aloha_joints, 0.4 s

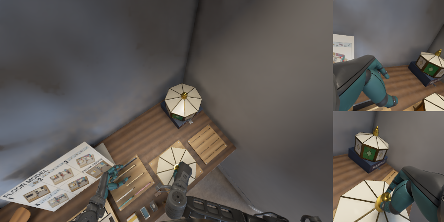R joints -19 24 -67 119 132 97 -66, 189 -67 962, 15 10 -98, 72 -70 4, 12, tips 17 26 125, 16 61 125, 6 45 63, -10 43 56. L joints -37 73 -48 124 98 42 1, 199 216 988, 27 -69 -67, -93 -36 0, 32, tips 15 -14 124, 15 -79 126, 6 -44 74, -10 -40 66. Torso joints 680. Base. Head -7 69. Camera 216 -7 1738, 36 -4 -93, -12 -99 0
[-0.648, 1.275, -0.844, 2.160, 1.714, 0.736, 0.025, 0.34, 0.015, -0.014, 0.124, 0.015, -0.079, 0.126, 0.006, -0.044, 0.074, -0.010, -0.040, 0.066, -0.329, 0.415, -1.167, 2.076, 2.300, 1.689, -1.158, 0.13, 0.017, 0.026, 0.125, 0.016, 0.061, 0.125, 0.006, 0.045, 0.063, -0.010, 0.043, 0.056, 0.680, 0.000, 0.000, 0.000, -0.118, 1.200]

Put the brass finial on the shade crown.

[-0.648, 1.275, -0.844, 2.160, 1.714, 0.736, 0.025, 0.34, 0.015, -0.014, 0.124, 0.015, -0.079, 0.126, 0.006, -0.044, 0.075, -0.010, -0.040, 0.066, -0.331, 0.416, -1.168, 2.091, 2.296, 1.699, -1.168, 0.00, 0.018, 0.044, 0.120, 0.018, 0.043, 0.118, 0.006, 0.045, 0.063, -0.010, 0.043, 0.056, 0.680, 0.000, 0.000, 0.000, -0.118, 1.200]
